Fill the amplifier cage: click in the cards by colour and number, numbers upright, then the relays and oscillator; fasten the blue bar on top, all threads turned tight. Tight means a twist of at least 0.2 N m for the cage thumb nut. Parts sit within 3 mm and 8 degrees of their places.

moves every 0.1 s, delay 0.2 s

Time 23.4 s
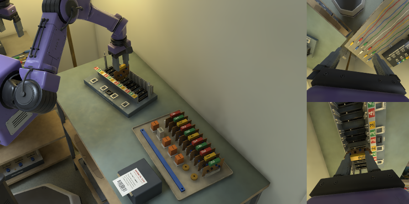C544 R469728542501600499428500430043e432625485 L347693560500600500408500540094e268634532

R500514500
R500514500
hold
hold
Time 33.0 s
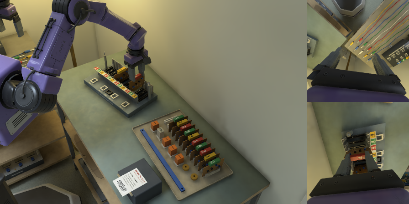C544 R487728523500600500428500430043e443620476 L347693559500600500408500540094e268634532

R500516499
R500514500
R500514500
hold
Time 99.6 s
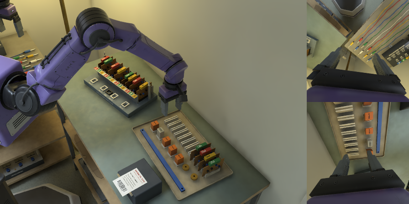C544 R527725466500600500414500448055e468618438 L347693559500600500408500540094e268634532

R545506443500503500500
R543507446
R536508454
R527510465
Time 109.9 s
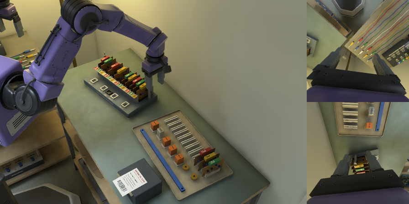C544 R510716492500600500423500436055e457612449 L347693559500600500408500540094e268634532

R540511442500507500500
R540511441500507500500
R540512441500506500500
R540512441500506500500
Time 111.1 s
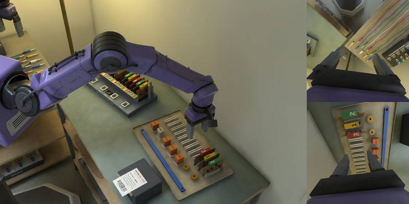C544 R548727438499600500413499451055e478630425 L347693559500600500408500540094e268634532

hold
hold
hold
hold
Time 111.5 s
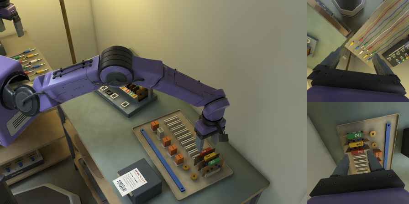C544 R554730430499600500412499452055e481635423 L348693559500600500408500540094e268634532

hold
R500509500
R499518500500501499500
R499523500
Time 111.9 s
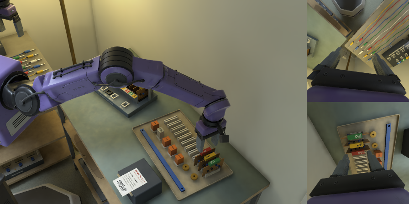C544 R554731430500600500412500452055e481635423 L347693559500600500408500540094e268634532

R500522500
R500515500500501500500
hold
hold
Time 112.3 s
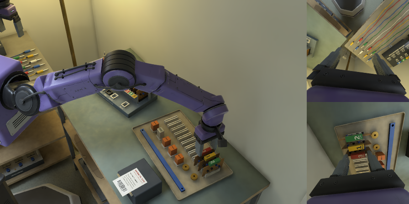C544 R553737430500600500412500453055e482638423 L347693559500600500408500540094e268634532

R500501500500500500475
hold
R500500500
hold
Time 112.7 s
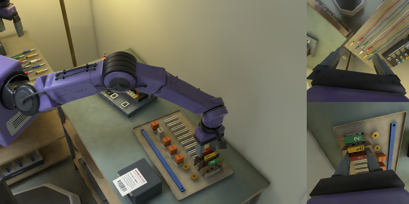C544 R553738430500600500412500453043e483639423 L347693559500600500408500540094e268634532

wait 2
R500490500
R499479501
R495467506
R489460514
R479461528
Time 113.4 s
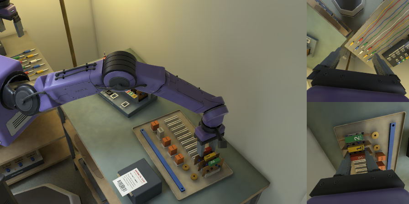C544 R554735430500600500412500453043e481635423 L348693559500600500408500540094e268634532

R469465541500499500500
R462472551500498500500
R458478557500497501500
R456482559500496501500
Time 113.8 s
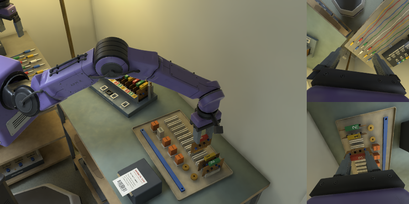C544 R547723439501600500412501452043e474624428 L347693559500600500408500540094e268634532

R455484560500495501500e473474529
R454485560500495501500
R454485560500494501500
R454486561500494500500
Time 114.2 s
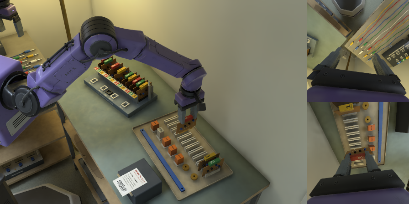C544 R533717458500600500414500449043e466615436 L347693559500600500408500540094e268634532

R455486561500494500500
R455486560500494500500
R455485560500494501500
R454485560501493501500
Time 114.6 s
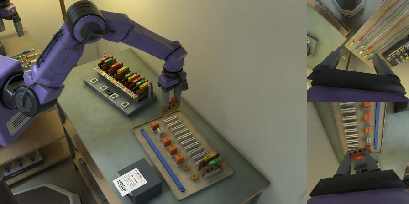C544 R519712477501600499417500443043e457609444 L347693559500600500408500540094e268634532

R455485560501493501500
R455485560501494501500
R455485560500494500500
R455486560500494500500e475501528
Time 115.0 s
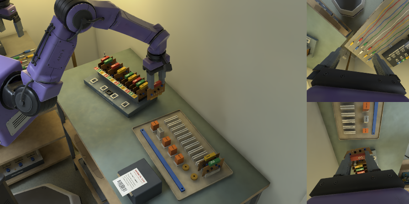C544 R505708496500600500422500438043e449607451 L347693559500600500408500540094e268634532

R455488561500494500500
R454491561500495501500
R455496561501496501500
R457505557501497501500
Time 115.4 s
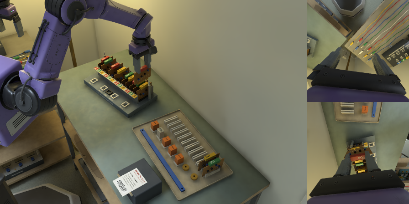C544 R490703515501600499426500433043e441608460 L347693559500600500408500540094e268634532

R461515552501498500500
R471523538
R481526525
R491520512
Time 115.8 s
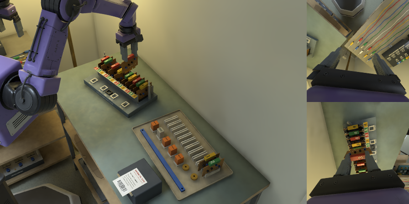C544 R477705532500600499428500430043e437613470 L347693559500600500408500540094e268634532

hold
hold
hold
hold
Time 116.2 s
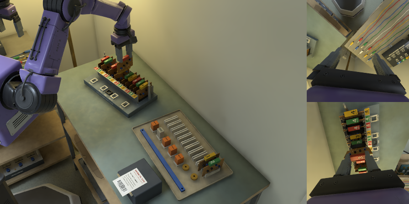C544 R474711537500600500428500430043e437615473 L347693560500600500408500540094e268634532

R500510500
R501520499
R501529499
R501531499500499500500
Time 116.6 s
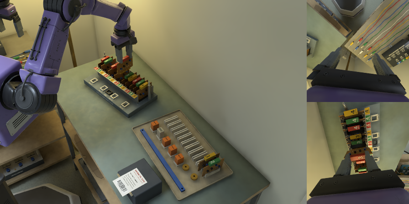C544 R473712537500600500428500430043e437615473 L347693559500600500408500540094e268634532

R501529500
R500525500e501511511
R500522500e500510510
R500520499e500510509
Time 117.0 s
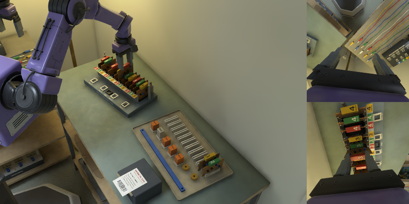C544 R474723537500600500429500430043e439620477 L347693560500600500408500540094e268634532

R500519500e502510507
R500519499e503510507
R500518500e503509506
R500517499
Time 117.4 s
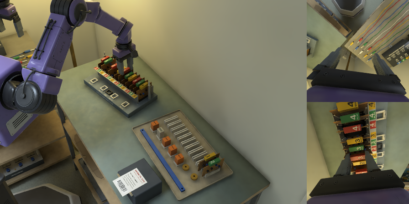C544 R474729537500600500429500430043e439623480 L347693559500600500408500540094e268634532

R500515500
R500514500
R500515500
R500513499
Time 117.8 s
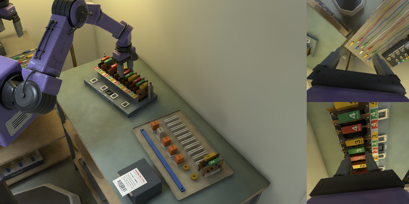C544 R474732537501600500429500430043e440625481 L347692559500600500408500540094e268634532

R500507499
R500500499
R500498499
hold
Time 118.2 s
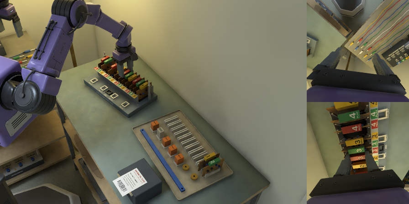C544 R474732537501600500429500430043e440624481 L347693559500600500408500540094e268634532

hold
hold
hold
R500498500500500500510
R500498500500500500509
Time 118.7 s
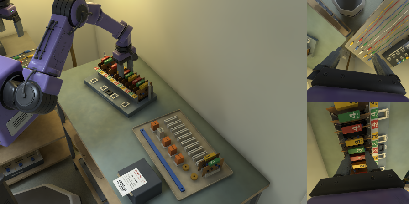C544 R474732537501600500429500430043e440624480 L347693560500600500408500540094e268634532

hold
R500500500
R500495499
R501485498
